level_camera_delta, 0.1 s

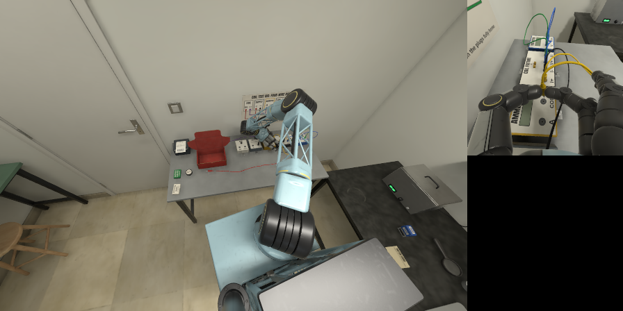R 318 919 859, 83 54 15, 18 -1 -98, 3, tips 0 -17 160, 30 95 176, 0 9 160, -30 99 175. Camera 1027, 0 80 60, 100 0 0

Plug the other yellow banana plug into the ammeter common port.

R500503499501501500497t500521486i500500501m500474480r500500500
